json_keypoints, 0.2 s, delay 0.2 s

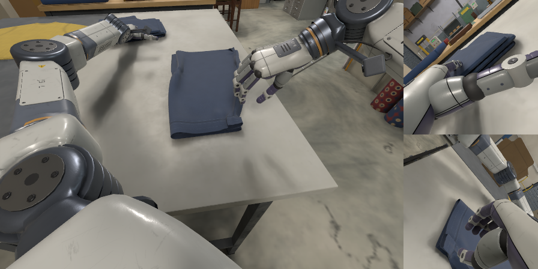R 444 191 107, -5 28 -96, -77 60 21, 32, tips 15 23 124, 21 70 126, 4 71 125, -12 71 122, -28 73 109. L 560 854 1, 28 32 -90, -59 -68 -43, 96, tips 122 -2 32, 24 -136 106, 4 -144 111, -16 -136 107, -35 -118 92. Base. Head 41 49. Camera 109 51 370, 50 44 -75, 66 -75 0
{"right": {"points": [449.7, 157.3, 222.5, 464.1, 175.1, 101.8, 424.0, 206.5, 112.9], "thumb": [15.4, 23.4, 124.4], "index": [21.0, 70.4, 125.5], "middle": [4.0, 70.8, 125.4], "ring": [-12.4, 70.7, 121.7], "little": [-27.8, 73.0, 108.8]}, "left": {"points": [527.3, 815.5, 109.6, 525.9, 814.8, -23.7, 594.8, 894.0, 25.7], "thumb": [122.4, -2.4, 32.3], "index": [23.9, -135.5, 105.7], "middle": [4.3, -143.8, 111.3], "ring": [-16.1, -135.6, 107.1], "little": [-35.0, -117.8, 91.6]}, "base": [0.0, 0.0, 0.000], "head": [0.721, 0.849]}

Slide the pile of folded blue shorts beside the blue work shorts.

{"right": {"points": [449.6, 158.1, 222.5, 464.4, 175.5, 101.8, 423.8, 207.3, 113.0], "thumb": [15.3, 23.2, 124.5], "index": [21.1, 70.4, 125.6], "middle": [4.0, 71.4, 125.2], "ring": [-12.8, 71.0, 121.9], "little": [-27.7, 73.0, 108.8]}, "left": {"points": [486.5, 793.2, 105.9, 482.3, 789.0, -27.2, 555.1, 866.9, 18.5], "thumb": [122.4, -0.2, 31.1], "index": [26.0, -128.8, 110.9], "middle": [5.0, -133.0, 119.1], "ring": [-17.2, -130.9, 110.1]}}
